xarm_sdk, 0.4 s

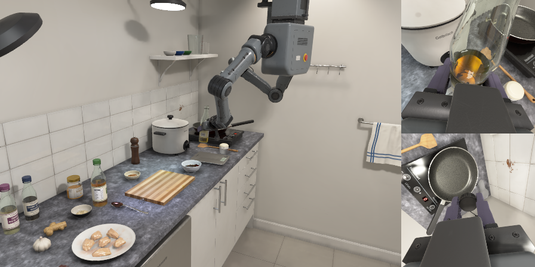R 502 -47 406, 52 2 -85, 85 10 52, 32. L 398 247 185, 83 -33 -46, -42 -90 -10, 60. Base. Camera -827 1715 708, 62 -73 -28, -76 -65 1
right.set_servo_cartesian([501.9, -47.4, 406.4, 148.5, 2.0, 95.5])
right.set_gripper_position(285)
left.set_servo_cartesian([397.8, 246.8, 185.0, -168.2, -62.2, -35.1])
left.set_gripper_position(543)
base.move(0.0, 0.0, 0.0)

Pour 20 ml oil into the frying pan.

right.set_servo_cartesian([502.1, -47.5, 406.4, 148.5, 2.1, 95.4])
right.set_gripper_position(0)
left.set_servo_cartesian([366.4, 272.3, 125.4, -178.7, -63.5, -22.3])
left.set_gripper_position(454)
base.move(-0.1, 0.1, 0.0)
